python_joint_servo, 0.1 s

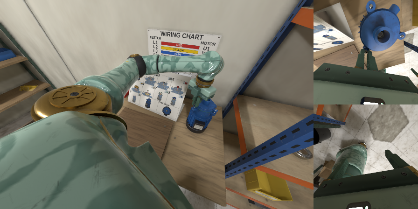R joints -10 43 -19 127 69 -114 81, 258 -288 -13, 0 -1 -100, -12 -99 1, 110. L joints 81 49 -74 101 123 -120 88, 482 260 215, 0 0 -100, -4 -100 0, 9. Torso joints 360. Base. Head 55 46. Camera 104 66 598, 40 57 -72, 82 -57 0
right.servo_j([-0.179, 0.751, -0.331, 2.219, 1.207, -1.983, 1.417])
right.gripper.move(0.110)
left.servo_j([1.421, 0.863, -1.284, 1.765, 2.142, -2.089, 1.541])
left.gripper.move(0.009)
torso.move(0.360)
base.move(0.000, 0.000, 0.000)
head.move(0.961, 0.803)

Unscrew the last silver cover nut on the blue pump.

left.servo_j([1.417, 0.862, -1.279, 1.765, 2.142, -2.093, 1.483])
left.gripper.move(0.024)
